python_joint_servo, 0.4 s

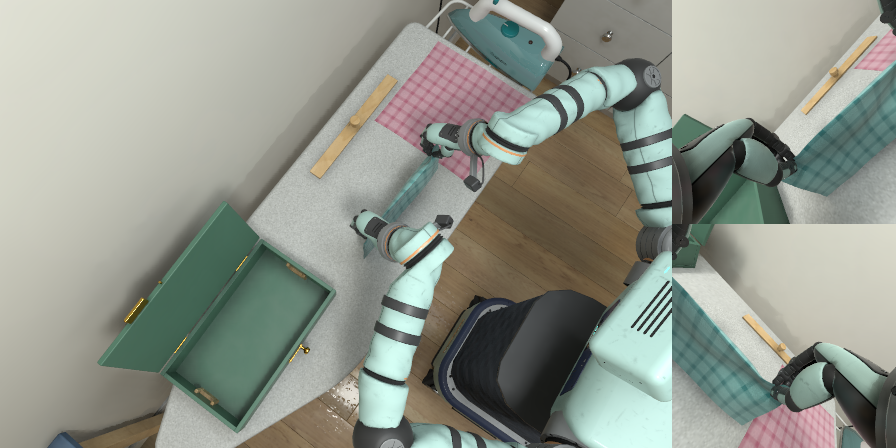R joints 111 67 -66 107 -139 105 -145, 585 -157 1010, 0 0 -100, 100 -5 0, 0, tips 13 34 103, 17 45 104, 4 46 104. L joints 115 50 -67 96 105 -106 101, 598 51 1010, 0 0 -100, -100 6 0, 0, tips 13 -35 103, 17 -46 105, 3 -44 103. Torso joints 126. Base. Camera 523 259 1921, 15 -20 -97, -83 -56 -1
right.servo_j([1.937, 1.174, -1.150, 1.864, -2.423, 1.833, -2.532])
right.gripper.move(0.000)
right.move_thumb(0.013, 0.034, 0.103)
right.move_index(0.017, 0.045, 0.104)
right.move_middle(0.004, 0.046, 0.104)
left.servo_j([1.999, 0.873, -1.163, 1.682, 1.828, -1.845, 1.771])
left.gripper.move(0.000)
left.move_thumb(0.013, -0.035, 0.103)
left.move_index(0.017, -0.046, 0.105)
left.move_middle(0.003, -0.044, 0.103)
torso.move(0.126)
base.move(0.000, 0.000, 0.000)

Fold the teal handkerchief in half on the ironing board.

right.servo_j([1.808, 1.098, -1.155, 1.751, -2.490, 1.705, -2.524])
right.move_thumb(0.015, 0.046, 0.098)
right.move_index(0.017, 0.037, 0.100)
right.move_middle(0.004, 0.043, 0.103)
left.servo_j([1.881, 0.793, -1.167, 1.553, 1.650, -1.722, 1.647])
left.move_thumb(0.014, -0.047, 0.098)
left.move_index(0.017, -0.036, 0.101)
left.move_middle(0.003, -0.042, 0.103)
torso.move(0.127)
